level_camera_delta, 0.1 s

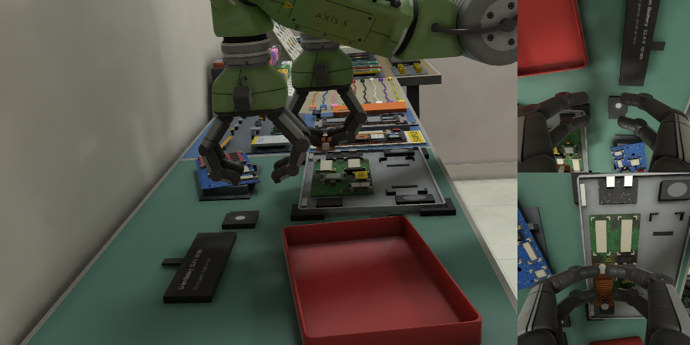R 84 256 979, 0 100 5, 99 0 -12, 6, tips 18 -12 130, 18 10 130, -18 16 130, -18 -16 130. L -22 248 793, 0 100 2, -99 0 12, 39, tips 18 28 131, 18 -27 131, -18 -27 131, -18 28 131. Base. Camera 324, -2 29 96, 100 8 0

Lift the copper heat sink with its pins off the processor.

R496492541501500499494t500514489i500478483m500477485r500524485 L520505531505500498495t500499500i500502500m500501500r500498500 B500500500
